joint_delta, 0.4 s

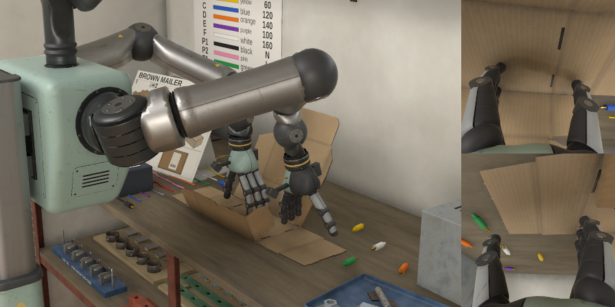R joints 110 32 -121 106 -66 -3 72, 570 -191 909, 23 -7 -97, 1 100 -7, 126, tips 0 -76 145, 23 74 147, 0 73 147, -23 74 147. L joints 103 17 -117 88 -66 11 72, 574 85 881, 4 0 -100, 0 100 0, 125, tips 0 69 148, 23 -61 150, 0 -73 147, -23 -74 146. Torso joints 712. Base. Camera -546 -1417 1591, 56 77 -30, 81 -59 -1

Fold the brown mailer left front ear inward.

R558435536459441670517500t500501500i500500500m500500500 L593554525620451532551501t500506498i500488497m500499500r500500500 T501 B500500500
